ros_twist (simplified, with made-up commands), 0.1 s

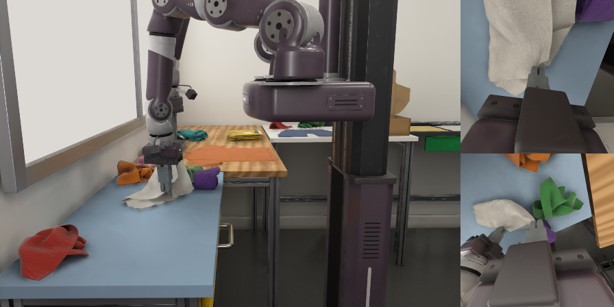R 375 -218 958, -1 0 -100, -35 -94 0, 2. L 368 -52 841, -3 -13 -99, -98 20 0, 2. Base. Camera 183 993 1136, 0 -98 -19, -100 0 -1

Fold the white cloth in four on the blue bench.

right_twist: {linear: {x: 0.000, y: 0.000, z: 0.000}, angular: {x: 0.00, y: 0.00, z: 0.00}}
right_gripper: {position: 0.003}
left_twist: {linear: {x: 0.000, y: 0.013, z: 0.031}, angular: {x: -0.10, y: 0.03, z: 0.01}}
left_gripper: {position: 0.003}
cmd_vel: {linear: {x: 0.000, y: 0.000}, angular: {z: 0.00}}
